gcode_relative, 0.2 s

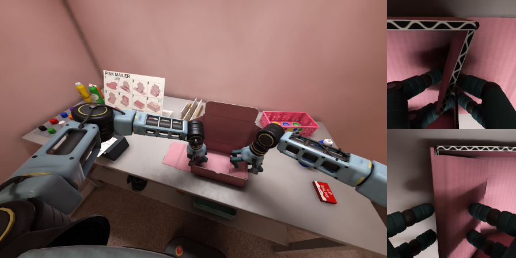R 474 -96 40, -1 17 -98, -1 98 17, 37, tips 19 -27 111, 19 26 111, -19 26 110, -19 -26 110. L 477 112 15, 16 -1 -99, -1 100 -1, 0, tips 18 -2 125, 19 -16 125, -19 -2 124, -19 14 127. Base. Head 17 45. Camera 127 24 572, 68 21 -70, 29 -96 0

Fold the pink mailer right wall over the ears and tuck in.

T1 G91 G1 X0.4 Y-4.7 Z-19.6 A-3.2 B-0.2 C0.3 S36.9
T2 G91 G1 X-0.1 Y0.3 Z0.0
